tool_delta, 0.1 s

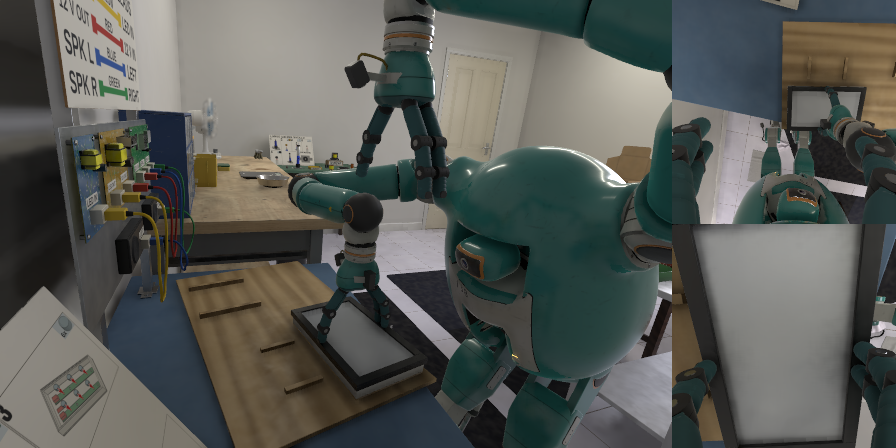R 61 389 618, 1 100 0, 86 0 51, 125, tips 0 -72 146, 12 71 146, -12 70 146. L 80 63 466, 0 100 0, -48 0 88, 126, tips 0 75 145, 12 -74 147, -12 -74 147. Base. Camera 445, 2 28 96, 100 -7 0

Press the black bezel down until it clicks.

R501500513500500500501t500500500i500500500m500500500 L501500500
